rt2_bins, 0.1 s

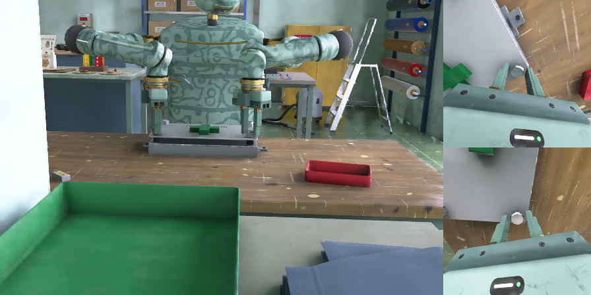R 506 -136 77, 0 -1 -100, 95 30 -1, 36. L 505 141 77, 0 0 -100, 68 74 1, 36. Base. Camera 1954 113 377, -97 -4 -24, -4 100 2

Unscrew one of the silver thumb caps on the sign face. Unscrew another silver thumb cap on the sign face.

0 128 128 128 128 128 84 172 128 128 128 128 128 83 172 128 128 128
